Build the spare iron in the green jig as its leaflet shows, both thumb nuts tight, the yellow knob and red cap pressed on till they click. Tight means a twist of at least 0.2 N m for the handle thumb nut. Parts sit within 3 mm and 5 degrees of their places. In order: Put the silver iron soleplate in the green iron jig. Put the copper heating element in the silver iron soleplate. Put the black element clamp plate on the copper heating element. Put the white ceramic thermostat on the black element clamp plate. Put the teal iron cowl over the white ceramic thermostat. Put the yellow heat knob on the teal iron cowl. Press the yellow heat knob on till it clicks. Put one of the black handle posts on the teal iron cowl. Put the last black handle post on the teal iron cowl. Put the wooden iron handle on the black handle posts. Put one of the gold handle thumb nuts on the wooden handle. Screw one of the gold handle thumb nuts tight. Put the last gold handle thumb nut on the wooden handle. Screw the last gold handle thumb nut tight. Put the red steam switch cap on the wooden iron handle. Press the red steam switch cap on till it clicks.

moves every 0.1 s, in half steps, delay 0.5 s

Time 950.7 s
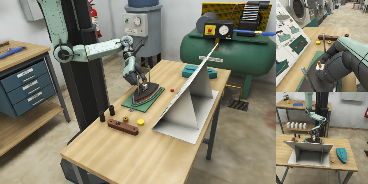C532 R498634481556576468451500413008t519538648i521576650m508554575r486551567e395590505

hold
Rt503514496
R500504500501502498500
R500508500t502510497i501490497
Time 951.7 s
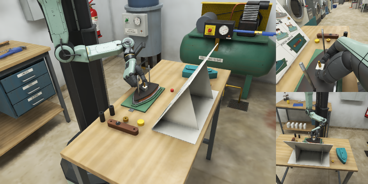C532 R498636482556576467449501414008t520538648i521576650m508554575r486551567e396590505

Rt498490501i499508500m500499504r500499504
Rt498486501i498511500m500498508r500499506
Rt498486501i498512500m500499510r500499506
Rt497488500i498510500m500499509r500499507
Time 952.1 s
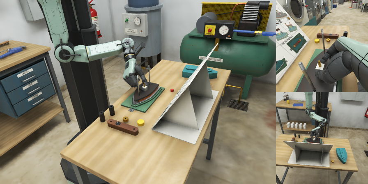C532 R498636482556576467449501414009t521538648i521577650m508554575r486551567e396590505

Rt497492500i498508501m499500506r500499506
Rt497493500i499508501r500499505
Rt498498500i499505501m500500502
Rt499505500i500499500
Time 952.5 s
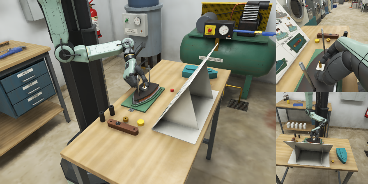C532 R498636482556576467449501414017t521531648i520582649m508553579r486550571e396590505

Rt500512499i501491499m500500498r500500498
Rt501518498i502486498m500500496r500500496
Rt500516497i501486497
Rt499509498i500492498m500500496r500500497
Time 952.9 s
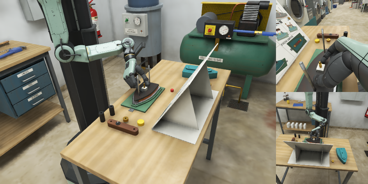C532 R498636482556576467449501414030t520521648i520589649m508552588r486549578e396590505

Rt498503500i499498500m500500496r500500497
Rt498499501i499501501m500500496r500501497
Rt498497501i499502501m500500496r500501497
Rt498498501m500501497r500501497
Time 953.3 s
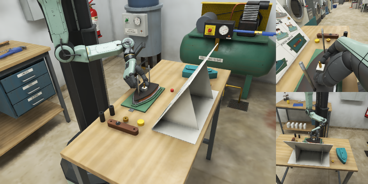C532 R498636482556576467449501414018t521530648i521583649m508552587r486549577e396590505

Rt498497501i499502501m500501500r500500499
R500500500m500500503r500500502
R500498500i499502501m500500504r500499504
Rt498491501i499507501m500500504
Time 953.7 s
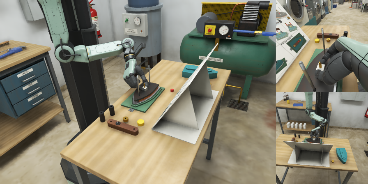C532 R498637482556576467449501414009t522537647i521577648m508552582r486549573e396590505

Rm500500503r500499503
Rt499494500i499503500m500500506r500499506
Rt499493500i499505500m500499504
Rt499494500m500500503
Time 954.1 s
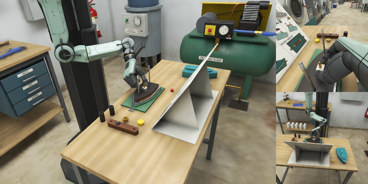C532 R498636482556576467449501414011t521536648i521578649m508553580r486550571e396590505

Rt499494500i499505500m499501502
R500500500i500504500
R493492502
R484482505
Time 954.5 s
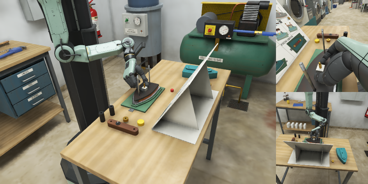C532 R498636482556576467449501414021t520528649i520585650m508552586r486548576e396590505

R478472509t500502500i500498500
R476468512
R473464515
R473466515t500502500
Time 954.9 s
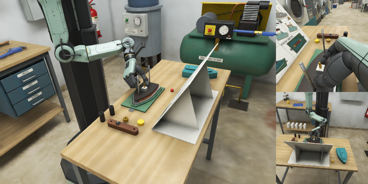C532 R498636482556576467449501414028t519523648i519588650m508552589r486548580e396590505

R486478509
R496494502t500501500
hold
hold
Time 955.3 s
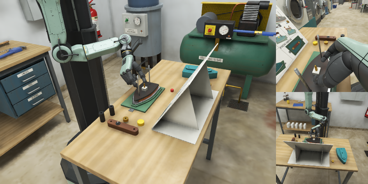C532 R493631484556576468449501414029t519523648i520589650m507553589r486548580e392590504

R482478511
R463458522t500497500i500502500
R461456521t500493500i500506500
R473464515t500490500i499509500
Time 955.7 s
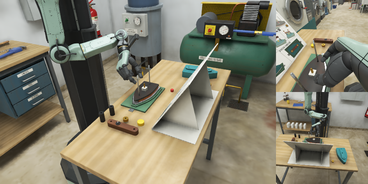C532 R490626486556576468449501414027t519525648i520589650m507553589r486548580e390589502

R487480508t500489500i499511500
Rt500489500i499511500
Rt500489500i500511500
Rt500488500i500511500
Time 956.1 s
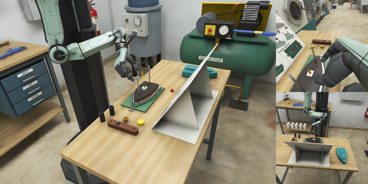C532 R486621488556576468449501414027t519524648i520589650m507553589r486548580e388589501

Rt500488500i500511500
Rt500488500i500511500
Rt500489500i500510500 B500500501
Rt501490499i501509499 B500500505
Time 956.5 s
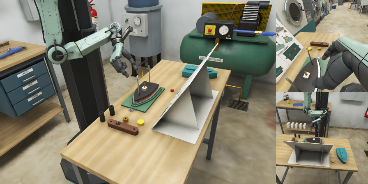C532 R482616490556576468449501414046t519512649i519601650m507553590r486548580e387589500

B500500511
Rt500497499 B500500517
B500500522
R502500501 B500500527
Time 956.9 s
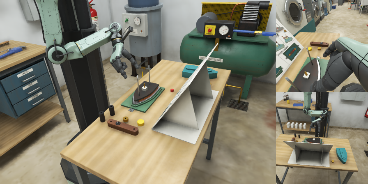C532 R482616490556576467449501414068t519497649i519616650m507553590r486548580e387589500

B500500532
B500500537
B500500541
B500500546
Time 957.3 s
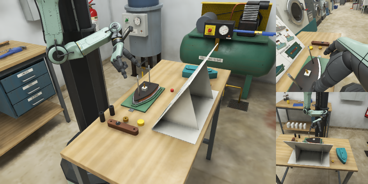C532 R483616493557576469452501413082t520487648i520624648m507553590r486548580e388589499

B500500550
B500500553
R499500502 B500500557
B500500560
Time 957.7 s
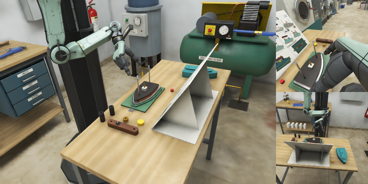C532 R486616500559576474459501409083t519487647i520625648m507553590r486548580e390589498

B500500563
B500500564
B500500566
B500500568
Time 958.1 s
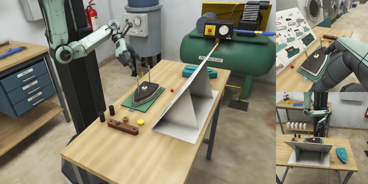C532 R489616515563576484474501403083t519487647i520625648m507553590r486548580e395589498

B500500569
B500500569
B500500569
B500500569
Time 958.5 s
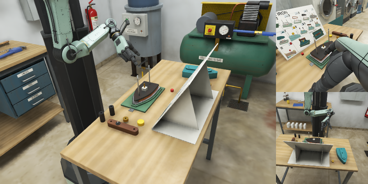C532 R489616530564576495491501400083t519487647i520625648m507553590r486548580e400589497

B500500568
B500500566
B500500564
B500500562
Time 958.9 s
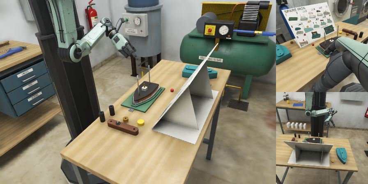C532 R486616551564576510515501401083t519487647i520625648m507553590r486548580e406589498

B500500560
B500500557
B500500553
B500500549
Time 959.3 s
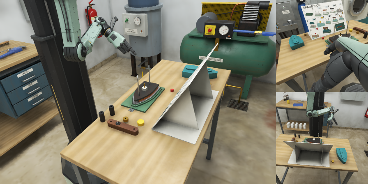C532 R479616569560576523535501406083t519487647i520625648m507553590r486548580e412589500

B500500546
B500500542
B500500537
B500500531
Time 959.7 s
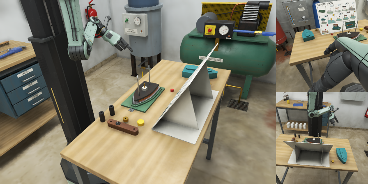C532 R469616583555576534552501414083t519487647i520625648m507553590r486548580e417589503

B500500526
B500500521
B500500516
R503500500 B500500511
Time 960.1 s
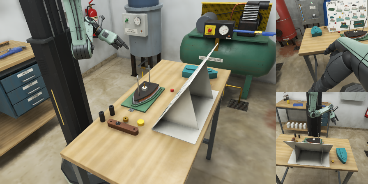C532 R460616592550576541563501423083t519487647i520625648m507553590r486548580e420589506

hold
hold
hold
B500500500
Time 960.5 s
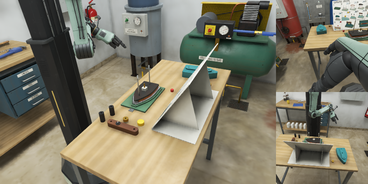C532 R455616597546576545569501428083t519487647i520625648m507553590r486548580e421589508

hold
hold
hold
hold
hold
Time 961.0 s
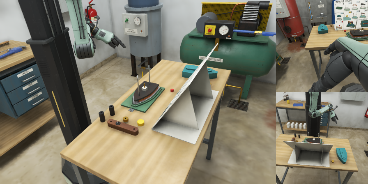C532 R454616598545576546571501430083t519487647i520625648m507553590r486548580e421589508

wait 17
R506500499497498500500
R533498490490492503500
R561496479484484505500
R575496474478480506500
R575498474479478504500
R574498476479480504500
R575498477479480501500
R577500475479480501500
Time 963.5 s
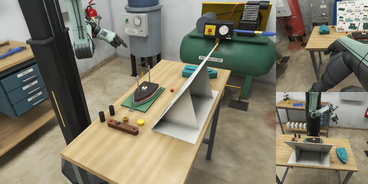C532 R458616597542579544574498433083t519487647i520625648m507553590r486548580e421589507

R578500474479480501500
R578500474480480500500
R575502474481480498500
R575502477481480498500
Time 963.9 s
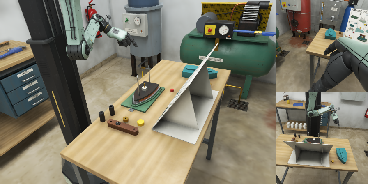C532 R475616591531588536584493447083t519487647i520625648m507553590r486548580e416587501

R578504477482478501500
R581506473482476501500
R582508472482476501500
R583510473485474503500
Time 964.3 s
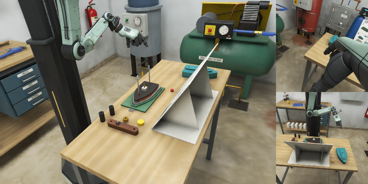C532 R489617586524593528591488461083t519487647i520625648m507553590r486548580e409588503

R586512473486472505500
R587514471485472506500
R589520472486468512500
R590524471488464516500
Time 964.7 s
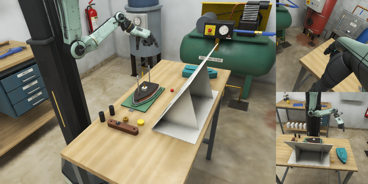C532 R506618580518597518597485479083t519487647i520625648m507553590r486548580e408589511

R591522466489462514500
R592520459489460512500
R589518452488456509500
R587514445491454506500
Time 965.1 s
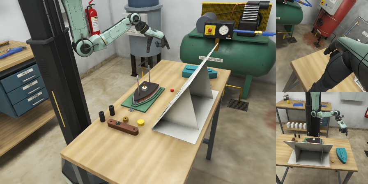C532 R526621573509599509599491505083t519487647i520625648m507553590r486548580e416590521

R583512440492452501500
R582510435495450496500
R579506429499450494500
R571502431500452493500
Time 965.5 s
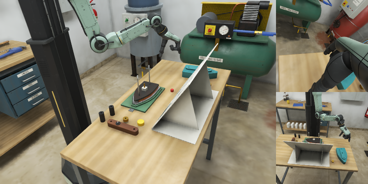C532 R546627564496600501593504535083t519487647i520625648m507553590r486548580e438588528

R561500436502458491500
R554500438503462492500
R546502447503468492500
R537506458504474495500
